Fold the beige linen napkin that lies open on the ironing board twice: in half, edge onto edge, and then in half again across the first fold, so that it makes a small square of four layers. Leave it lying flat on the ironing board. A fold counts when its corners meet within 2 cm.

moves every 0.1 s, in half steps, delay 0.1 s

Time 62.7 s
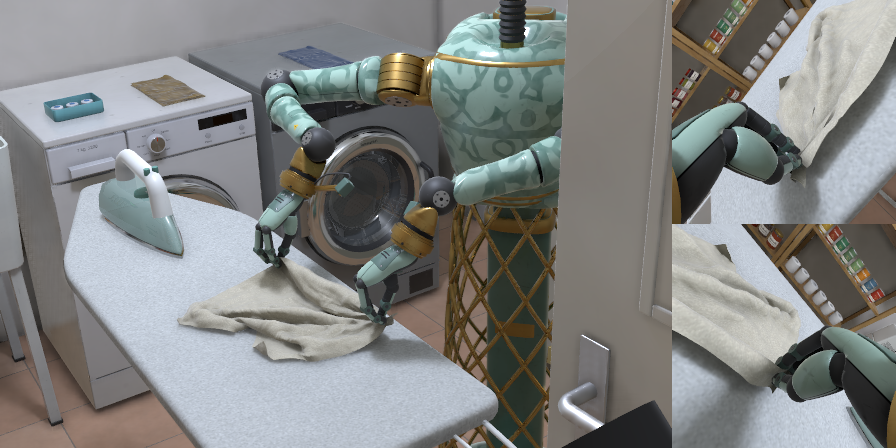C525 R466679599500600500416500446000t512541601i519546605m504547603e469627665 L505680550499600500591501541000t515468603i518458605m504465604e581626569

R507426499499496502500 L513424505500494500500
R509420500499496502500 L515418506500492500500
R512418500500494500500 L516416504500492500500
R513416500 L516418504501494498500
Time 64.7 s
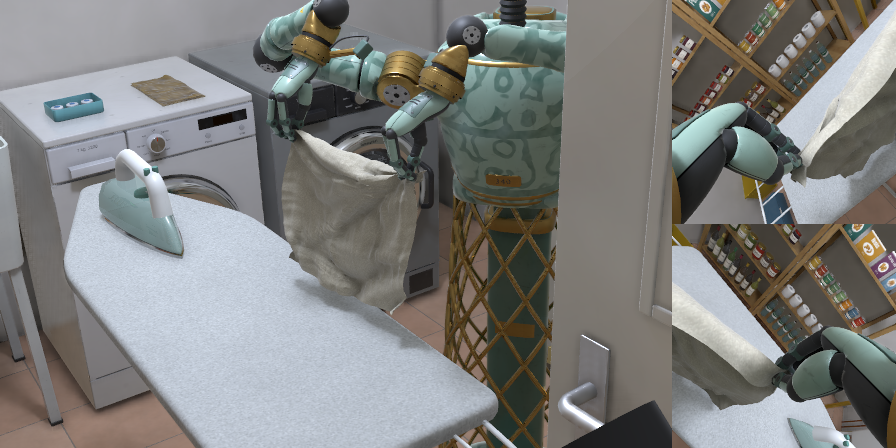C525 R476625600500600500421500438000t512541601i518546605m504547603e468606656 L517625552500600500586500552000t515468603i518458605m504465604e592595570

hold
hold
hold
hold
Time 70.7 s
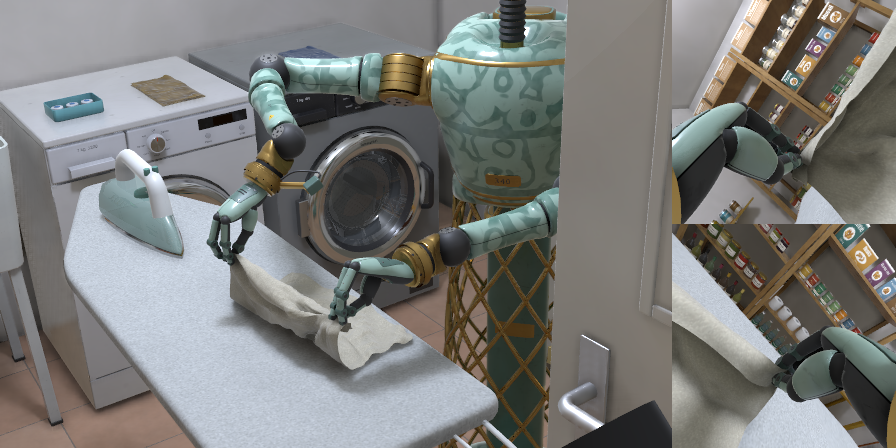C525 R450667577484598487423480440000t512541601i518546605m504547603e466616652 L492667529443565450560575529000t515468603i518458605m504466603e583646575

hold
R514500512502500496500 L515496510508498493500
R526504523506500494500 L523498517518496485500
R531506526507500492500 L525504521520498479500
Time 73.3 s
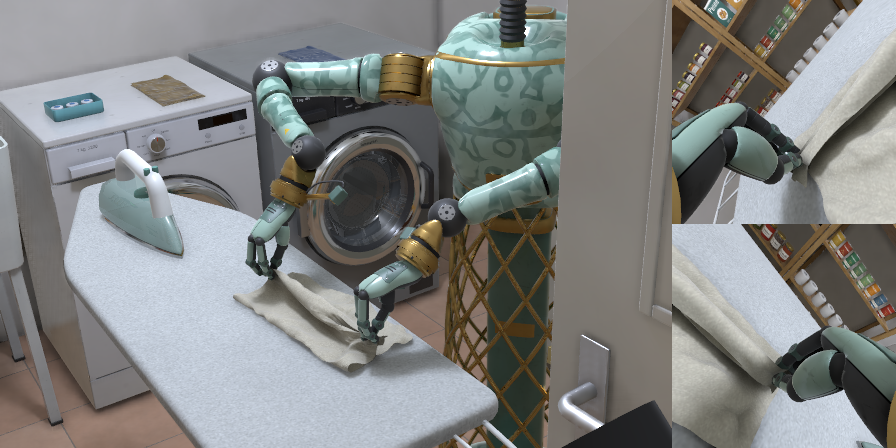C525 R463681590500600500421500438000t512541601i519546605m504547603e466620656 L501682538481597483582525552000t515468603i518458605m504466603e582629569

R500522500 L502522501506500494500
R502514501 L505512503
hold
hold
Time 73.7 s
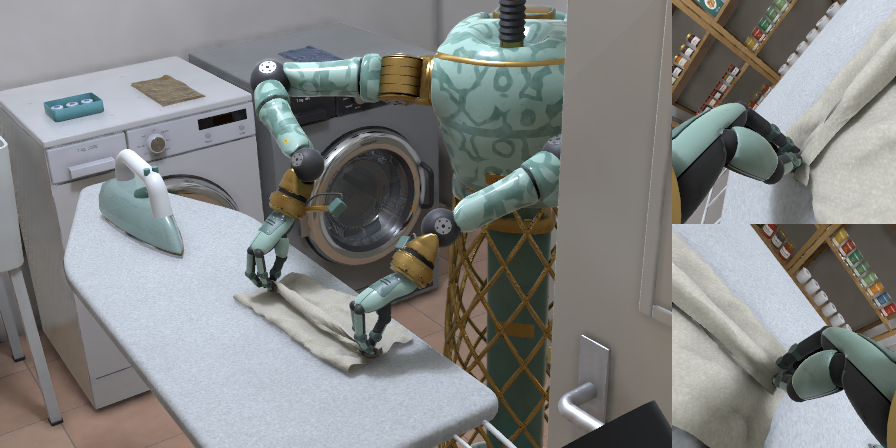C525 R463686589500600500421500438000t512541601i519546605m504547603e466619653 L501686537484598487582520553000t515467603i518458605m504466603e578631572

hold
hold
L504500505
hold
hold
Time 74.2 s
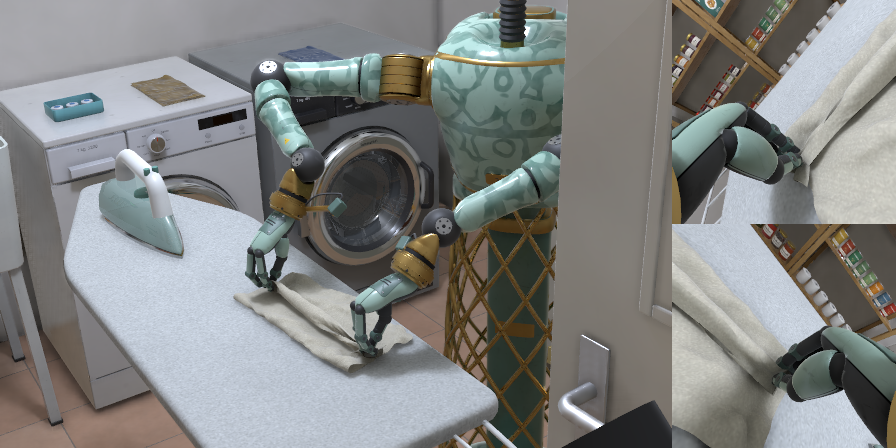C525 R463686589500600500421500438000t512541601i519546605m504547603e466619653 L501686537484598486582520553000t515468603i518458605m504466603e577631573

hold
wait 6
Le490486506
hold
R502494501 L507494504496498503500e492484502
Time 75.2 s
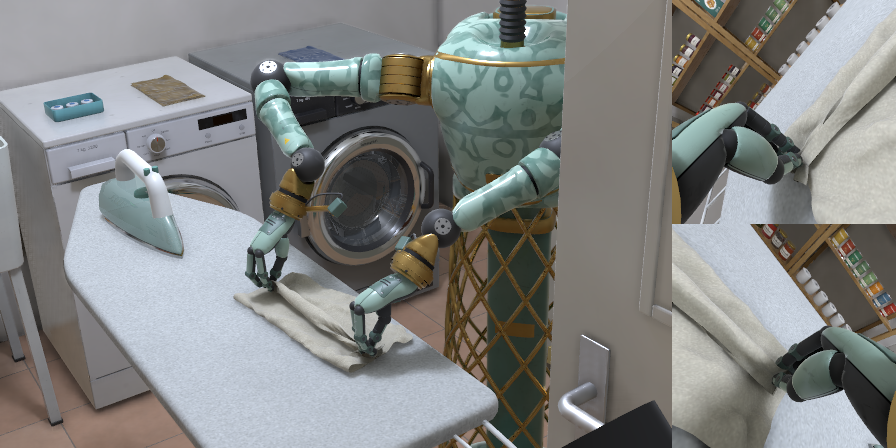C525 R463686589500600500421500438000t512541601i519546605m504547603e466619653 L501686537484598486582521553000t515468603i518458605m504466603e577629573

R497480496499500502500 L505482503491498509500e500476496
R492466493495500504500 L502466501486500517500
R491456491494500506500 L499460502483502523500
R488454489494500506500 L496458498480500523500
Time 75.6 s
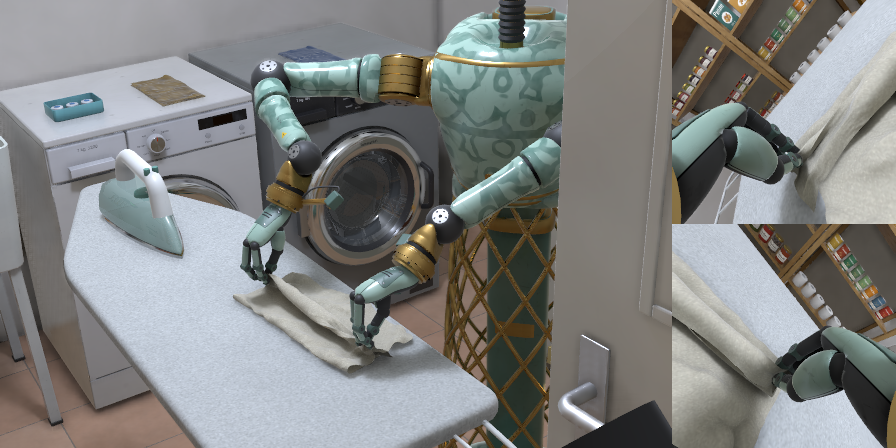C525 R461680588498600498421497438000t512541601i519546605m504547603e466619655 L499681536476595479580532551000t515468603i518458605m504466603e578625571

R484458484494500506500 L494460494479500522500
R480464482494500506500 L489464492478500524500
R478470479493500508500 L486472488479500525500
R476476478493500508500 L485478485479500525500
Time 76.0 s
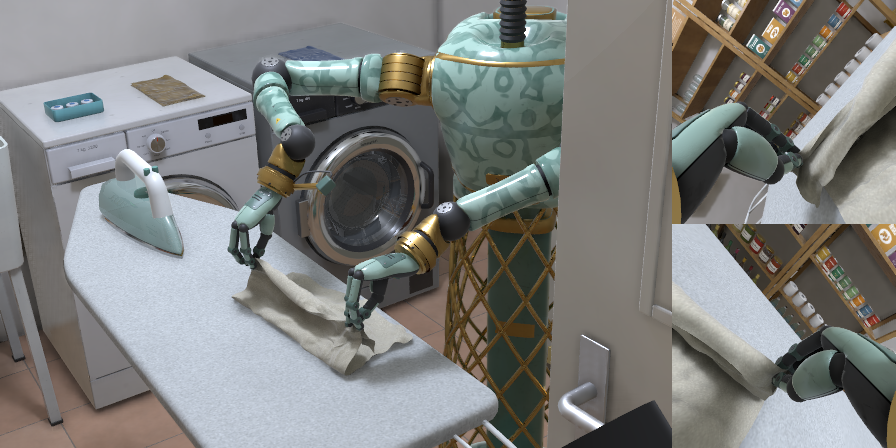C525 R457672584494600494422491439000t512541601i519546605m504547603e466618655 L496672534460584465572553545000t515468603i518458605m504466603e583628568

R473484474493500508500 L482484483479500525500
R472494471493500508500 L480492482479500522500
R475504475493500508500 L487504486483500518500
R481512480493500508500 L492512489488500514500e453524547
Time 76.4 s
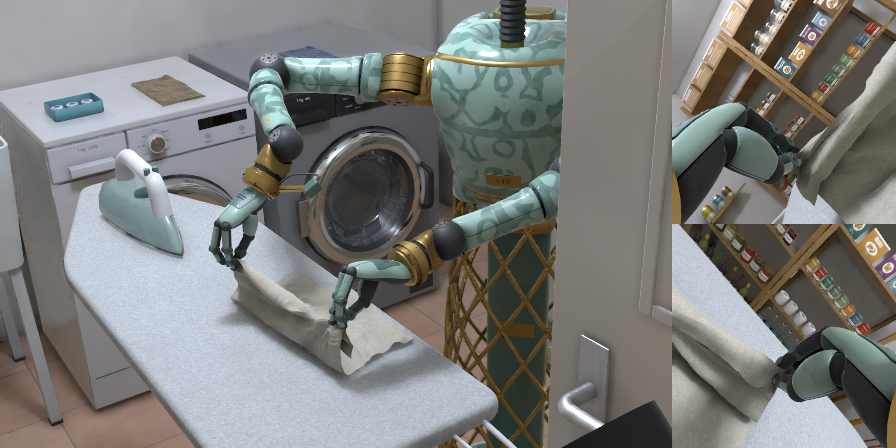C525 R450669577488599489422484439000t512541601i518546605m504547603e466616651 L491669529446570453561571536000t515467603i518458605m504466603e581638573

R485516485494500506500e499502477 L496514495490500510500e446510553
R492522493 L506516506494500503500e467508535
R501522503499500502500 L515516510498500499500e493508512
R505512503 L517508507501500498500e501506503
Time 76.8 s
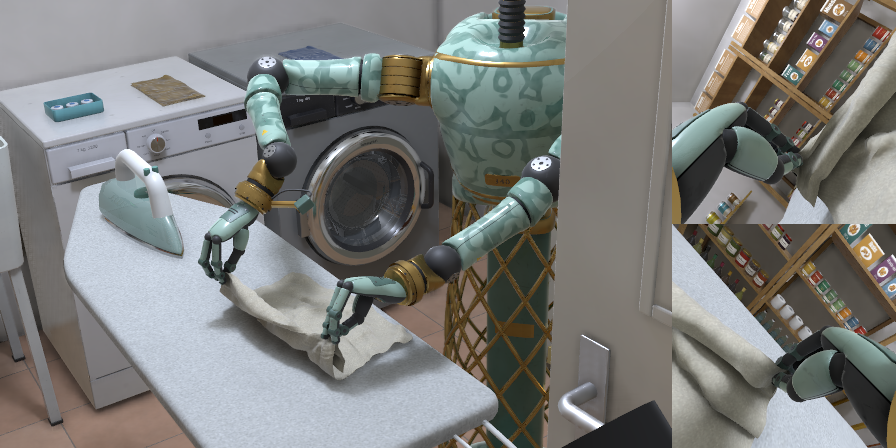C525 R446674574485598486423480440000t512541601i518546605m504547603e465615647 L489674527443565450558575532000t515467603i518458605m504466603e573642581

hold
hold
hold
hold
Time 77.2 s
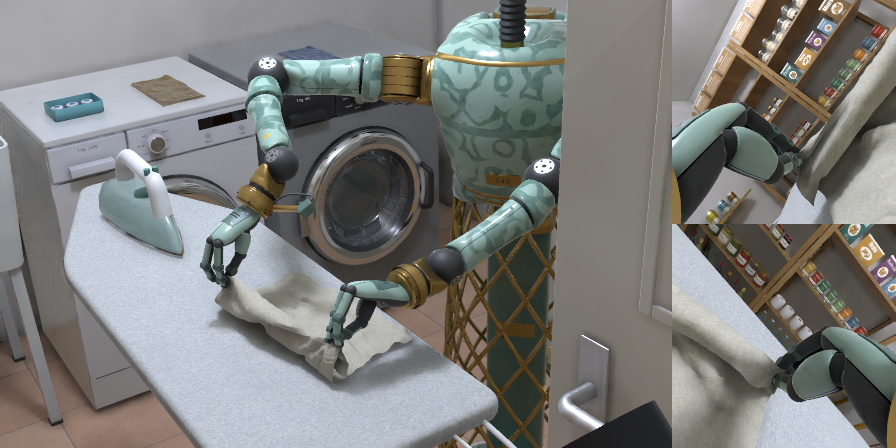C525 R447675574485598486423479440000t512541601i518546605m504547603e465616647 L490675527443565450558575532000t515467603i518458605m504466603e573643581

hold
hold
hold
hold
R510502510502500496500 L514502512506500494500
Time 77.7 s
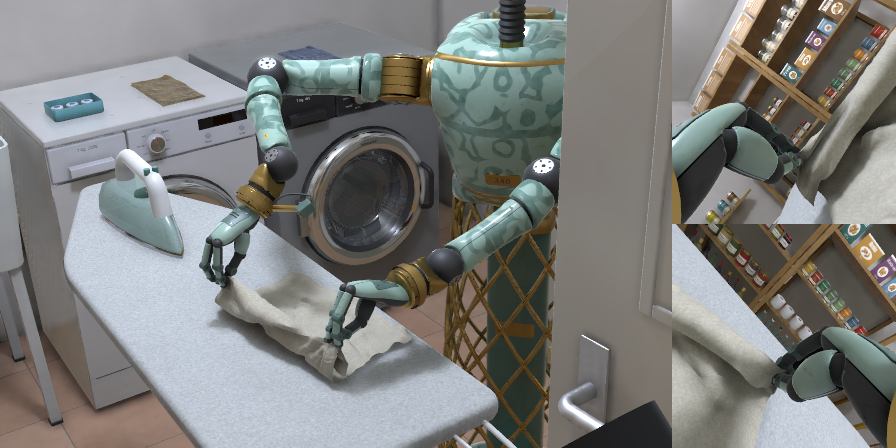C525 R447675574485598486423480440000t512541601i518546605m504547603e465616647 L490675527443565450558575532000t515467603i518458605m504466603e573643581

R518504517505500496500 L517498514511500488500
R522504521506500494500 L520492518514500487500e532498470
R528506524507500492500 L521494520516502484500e524484472
R529506530509500491500 L522500523518502480500
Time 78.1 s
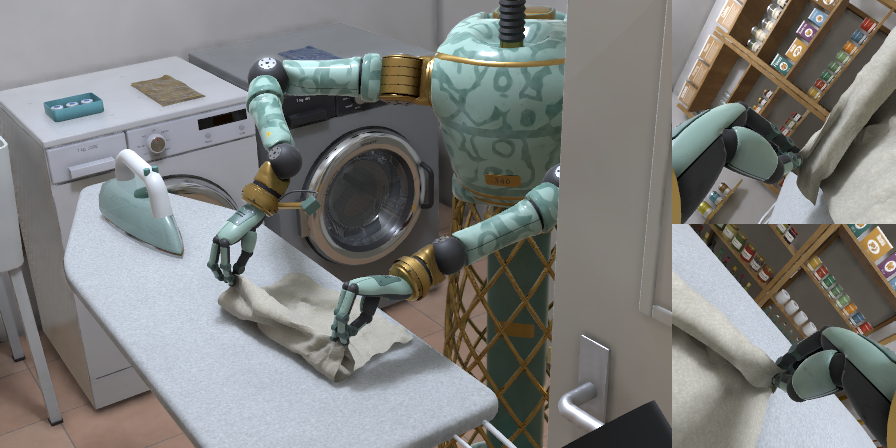C525 R450676578489599490422485439000t512541601i518546605m504547603e465616649 L492675530449574456564567539000t515467603i518458605m504466603e580643576

R529506530509500491500 L522502523519502478500
R528508529508500490500 L522504523519500478500
R528508529508500489500 L521508520520500477500
R525512525509500491500 L518514517520500477500
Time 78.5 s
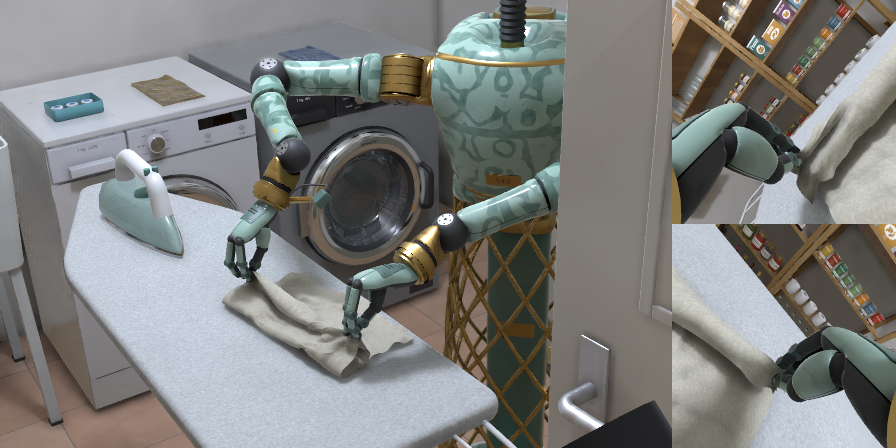C525 R456678584496600496421494439000t512541601i519546605m504547603e465618653 L496677534462587468574549546000t516467603i518458605m504466603e583634570

R519522520506500494500 L514522512518500480500
R512528511503500495500 L510530508515500485500
R506526506 L506530506510500490500
R504520502 L504522505
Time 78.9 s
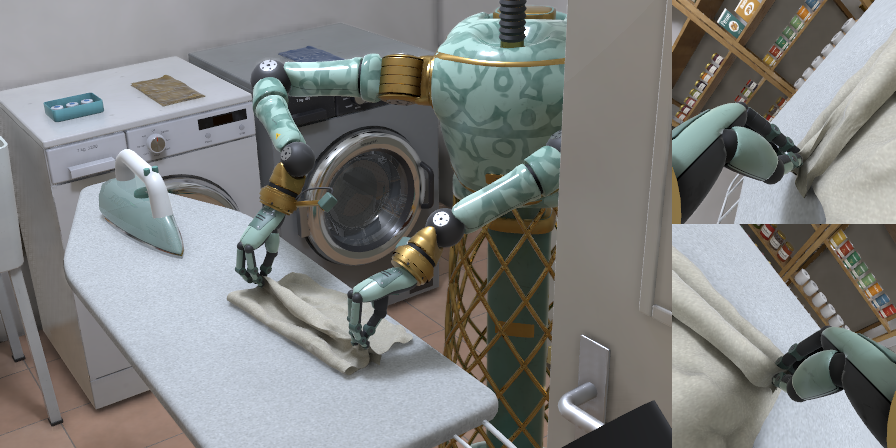C525 R460683587500600500421500438000t512541601i519546605m504547603e466619654 L498682536475594478580533550000t516467603i518458605m504466603e579628571

R504510502 L504510505501498498500
hold
R504498502
hold
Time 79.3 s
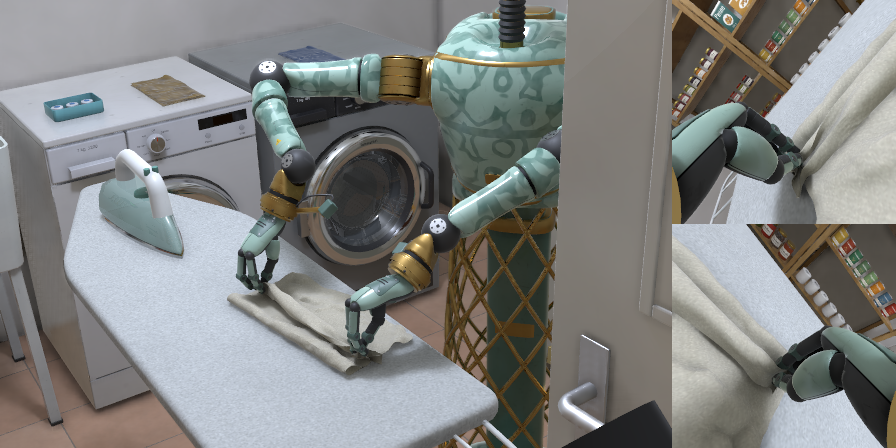C525 R460685587501600500421500438000t512541601i519546605m504547603e465619652 L498685536476595479580531551000t516467603i518458605m504466603e576629573

hold
hold
L510498508
hold
L510498508
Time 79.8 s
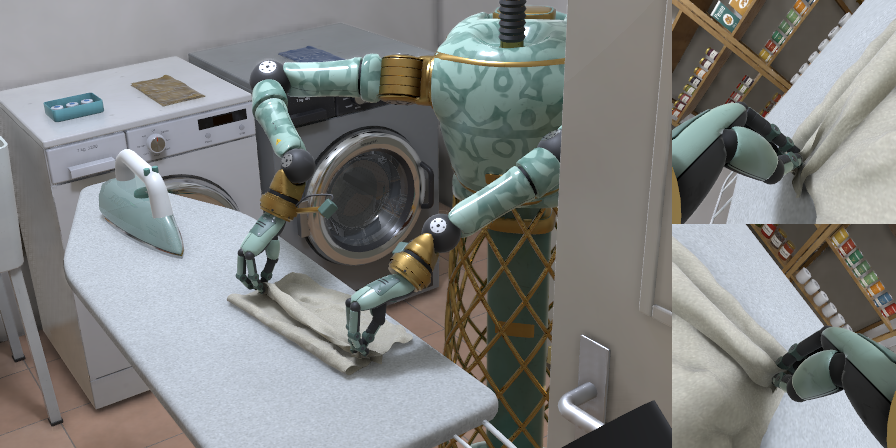C525 R459685587501600500421500438000t512541601i519546605m504547603e465619652 L498684536476595479580531551000t516467603i518458605m504466603e577629573

hold
hold
R502502501497500505500 L505506503
R500506500495500509500 L504510502503500499500
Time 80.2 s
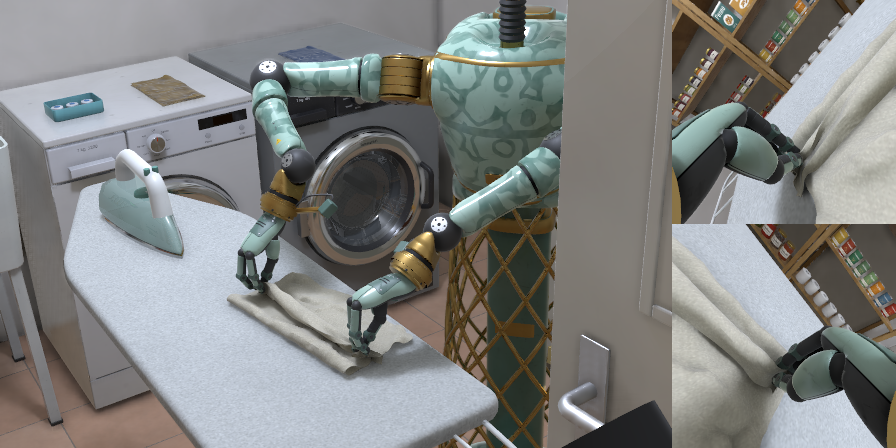C525 R460685587501600500421500438000t512541601i519546605m504547603e465619652 L498684536476595479580531551000t516467603i518458605m504466603e577629572

R500508500495500509500 L504510502
R501508503496500507500 L505508503
R504504502 L506506506
hold
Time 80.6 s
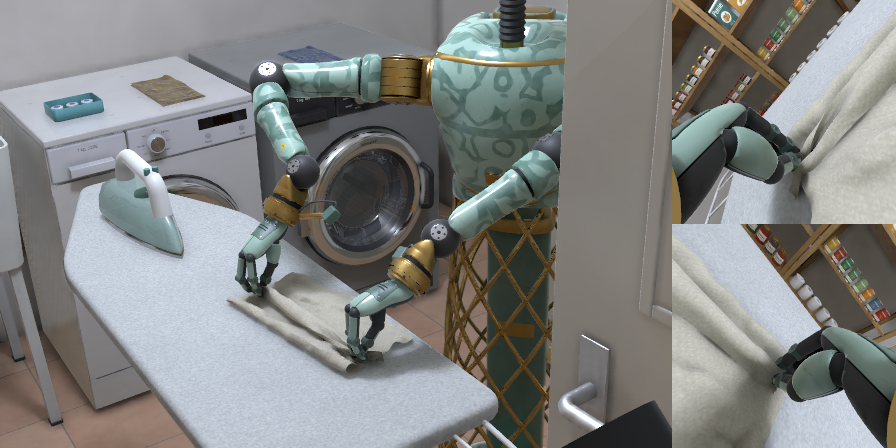C525 R459687587494600496421493438000t512541601i519546605m504547603e465619651 L497687535477595481580530552000t516467603i518458605m504466603e575631575

R502500501
hold
R502500501497500501500 Lt501475488m501506496
R500500500496500503500t503513493i498486493m500497498 L506500506t500482492i498514493m500500498
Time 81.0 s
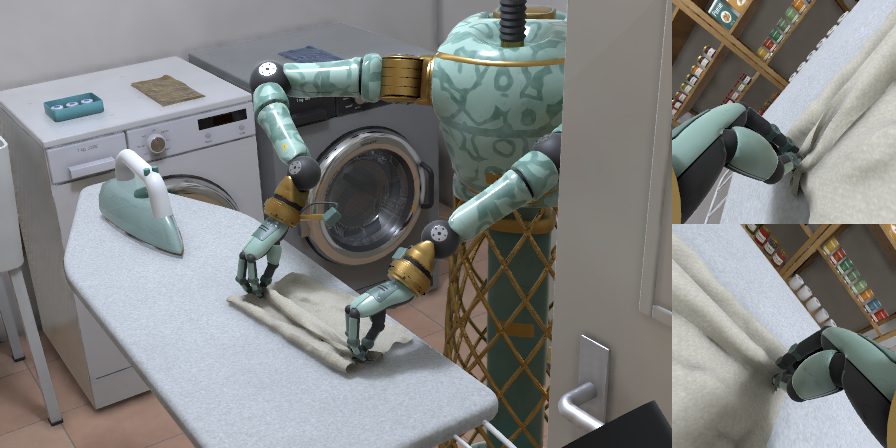C525 R459687587494600496421493438000t512541601i519546605m504547603e465619651 L498687535477595480580530552000t516467603i518458605m504466603e574631575

R498498499495500504500t501497500i499498498m500503501 L506498506t498496499i500497500m500489502
R496498495494500506500t501485503i500507500m500507502 L505498507t497507502i500488501m500485502
R496500495494500506500t501482503i500508500m500507502 L503498506t497510502i499485501m500481502
R497500496494500506500t502482503i500509500 L503498506497500501500t497512502i499490499
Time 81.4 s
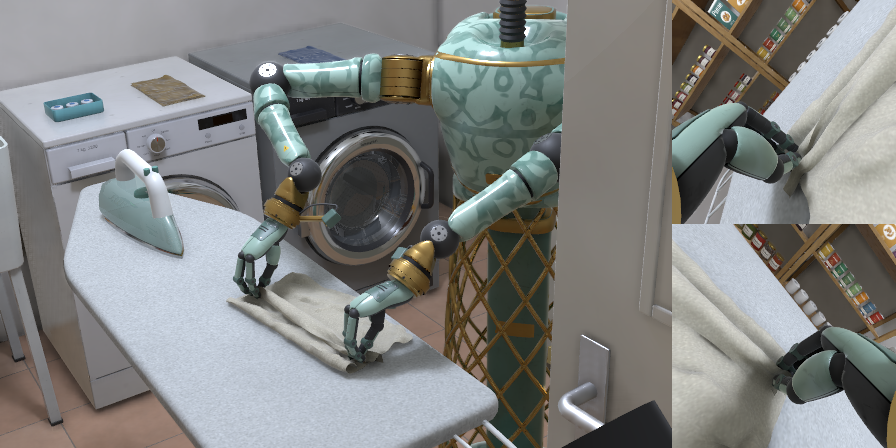C525 R458687586491599493422489439000t512537602i518548605m503550604e465619651 L497687535477595480580530552000t515466603i518454606m503458604e574631575

R498498499495502504500t500492501i500504500 Li499496499m500493500
R500498500496500503500t500498500 Li500501499
L509498505500500500500t499505501
hold
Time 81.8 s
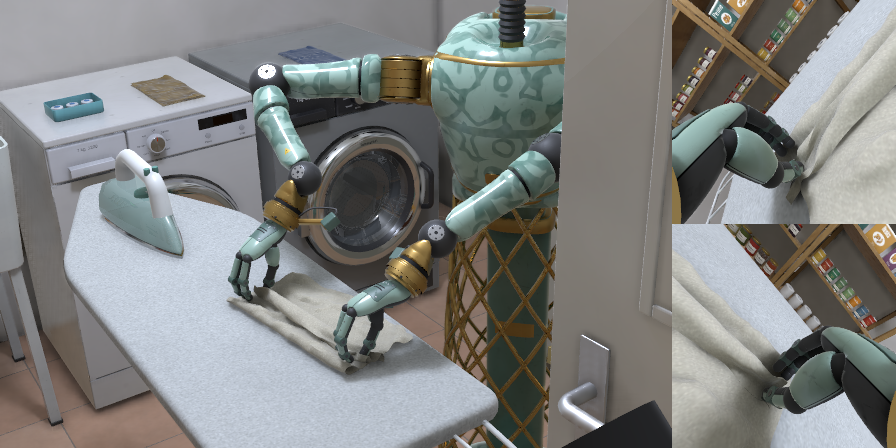C525 R457687585488599489422484439019t513523604i518555605m503555605e465619650 L497687535477595479580531551017t512475604i517445605m503445605e574631576

L508500507t500504500
Rt500501501 Lt500504500
hold
hold
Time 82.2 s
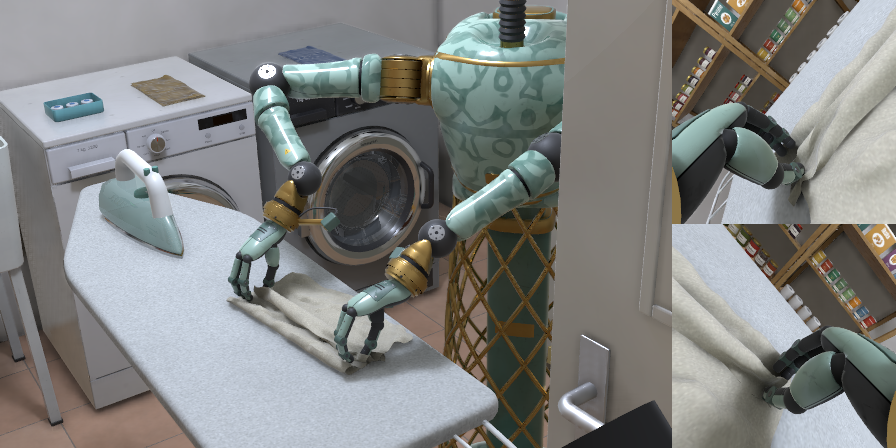C525 R457687585488599489422484439019t513523604i518555605m503555605e465619650 L497687535477595480580531551018t512476604i518446605m503445605e573631576

R500500500t500501500 Lt501499500i500502500m500501500
R498502499 Lt501493499i500504499m500502499
L506502506t501488497i500507498m500504499
hold
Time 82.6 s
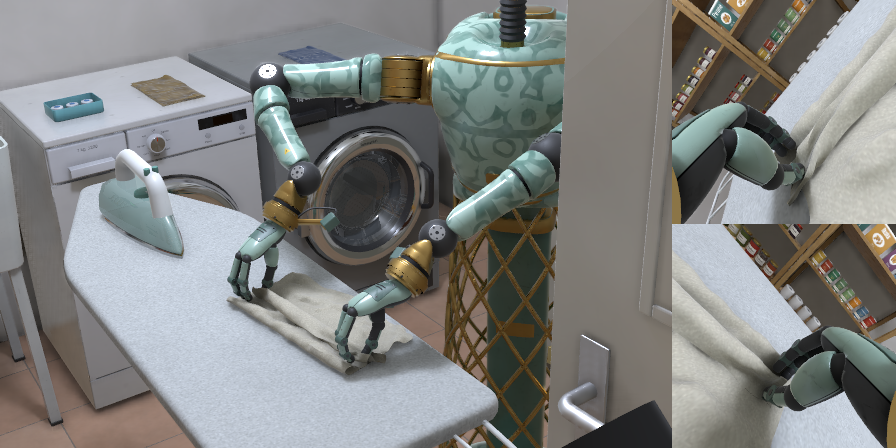C525 R456687584488599489422484439018t513524605i518555605m503555605e465619650 L497687536477595480580531551016t513476604i518447605m503446605e573631576

Lt500504501i500496501m500499501
R501502503 Lm500497501
R508502507500498500500 L511500508
R514504512500494500500 L517502511
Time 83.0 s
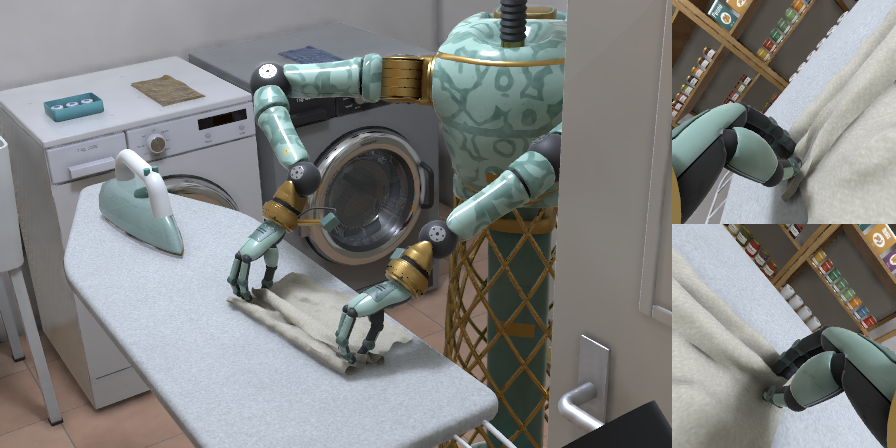C525 R456687584488599489422484439018t513524605i518555605m503555605e465619650 L497687536477595480580531551012t513472603i518448605m503447605e573632576

R517502514502490501500t500499500 L518502512t500504501
R521502516503490499500 L517502514
R521504516501490498500t499496500 L519504515t499506502
R518504517501490498500 L519504515t499507502
